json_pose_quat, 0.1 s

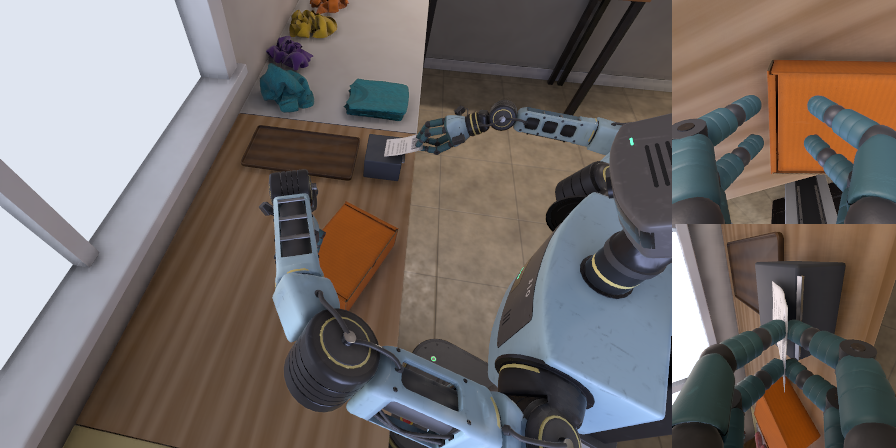R 463 -414 120, 79 30 -53, -50 -19 -85, 0, tips 19 -4 130, 19 7 130, -19 6 131, -19 -6 130. L 535 87 145, 0 0 -100, -5 -100 0, 35, tips 19 26 131, 19 -25 131, -19 -25 131, -19 26 131. Base. Camera 254 394 846, 30 -49 -82, -85 -52 -1
{"right": {"position": [0.463, -0.414, 0.120], "rotation": [0.399, -0.721, 0.495, -0.274], "gripper": 0.000, "thumb": [0.019, -0.004, 0.130], "index": [0.019, 0.007, 0.130], "middle": [-0.019, 0.006, 0.131], "ring": [-0.019, -0.006, 0.130]}, "left": {"position": [0.535, 0.087, 0.145], "rotation": [0.000, 1.000, -0.023, 0.000], "gripper": 0.035, "thumb": [0.019, 0.026, 0.131], "index": [0.019, -0.025, 0.131], "middle": [-0.019, -0.025, 0.131], "ring": [-0.019, 0.026, 0.131]}, "base": [0.000, 0.000, 0.000]}

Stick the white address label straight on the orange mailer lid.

{"right": {"position": [0.438, -0.423, 0.163], "rotation": [0.363, -0.741, 0.508, -0.249], "thumb": [0.019, 0.004, 0.126], "index": [0.019, -0.003, 0.125], "middle": [-0.019, -0.008, 0.124], "ring": [-0.019, 0.007, 0.124]}, "left": {"position": [0.536, 0.087, 0.145], "rotation": [0.001, 1.000, -0.023, -0.001]}}
